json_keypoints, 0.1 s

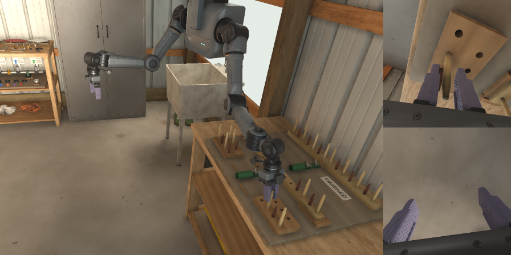R 595 -266 170, 0 0 -100, 0 100 0, 94. L 223 802 102, 2 26 -97, -100 6 0, 26. Base. Camera 984 1277 870, -50 -70 -50, -84 54 9
{"right": {"points": [594.7, -266.1, 290.4, 594.7, -323.1, 170.5, 594.7, -209.1, 170.4]}, "left": {"points": [221.0, 771.5, 217.9, 200.2, 803.6, 101.9, 245.9, 800.9, 102.0]}, "base": [0.0, 0.0, 0.000]}

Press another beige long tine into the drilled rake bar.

{"right": {"points": [595.0, -265.9, 290.4, 595.0, -322.9, 170.4, 595.1, -208.9, 170.4]}, "left": {"points": [221.3, 770.6, 216.4, 200.5, 803.0, 100.5, 246.2, 800.3, 100.6]}, "base": [0.1, 0.1, 0.000]}
